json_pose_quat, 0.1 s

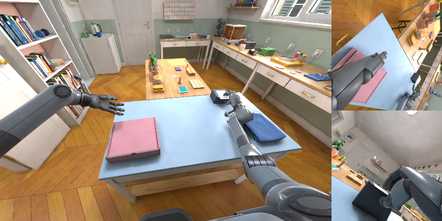R 733 -561 80, 82 -11 -57, 56 -9 82, 27, tips 17 24 124, 25 67 125, 6 67 125, -14 68 121. L 605 141 238, 4 -100 -4, -42 -5 91, 22, tips 58 -103 74, 32 -129 104, 6 -153 102, -22 -144 97. Base. Head -9 43. Camera 132 -13 580, 72 -11 -68, -15 -99 0
{"right": {"position": [0.733, -0.561, 0.080], "rotation": [0.348, 0.670, 0.578, 0.308], "gripper": 0.027, "thumb": [0.017, 0.024, 0.124], "index": [0.025, 0.067, 0.125], "middle": [0.006, 0.067, 0.125], "ring": [-0.014, 0.068, 0.121]}, "left": {"position": [0.605, 0.141, 0.238], "rotation": [0.675, 0.706, -0.140, 0.164], "gripper": 0.022, "thumb": [0.058, -0.103, 0.074], "index": [0.032, -0.129, 0.104], "middle": [0.006, -0.153, 0.102], "ring": [-0.022, -0.144, 0.097]}, "base": [0.000, 0.000, 0.000], "head": [-0.150, 0.750]}

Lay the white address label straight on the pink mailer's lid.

{"right": {"position": [0.740, -0.562, 0.080], "rotation": [0.348, 0.671, 0.578, 0.307], "gripper": 0.019, "thumb": [0.017, 0.028, 0.124], "index": [0.025, 0.062, 0.125], "middle": [0.006, 0.062, 0.125], "ring": [-0.014, 0.063, 0.121]}, "left": {"index": [0.032, -0.129, 0.103]}, "head": [-0.152, 0.750]}
